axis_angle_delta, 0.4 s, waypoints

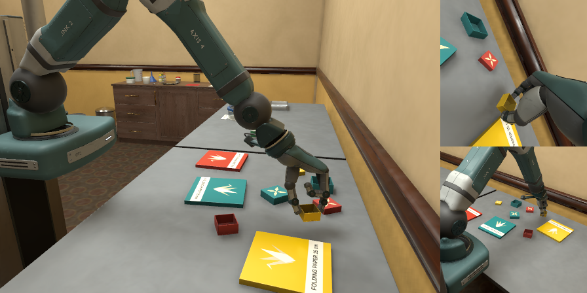R 678 -29 848, 10 -26 -96, 96 29 3, 20, tips 15 22 124, 15 71 126, 6 43 72. Camera 598 -638 1175, -17 93 -31, 98 18 0

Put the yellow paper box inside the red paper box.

position: -13.2 -0.5 0.1; rotation: -0.75 -0.06 0.66 3.9; gripper: 1.8; thumb: 0.0 0.1 -0.1; index: 0.0 -0.2 -0.1
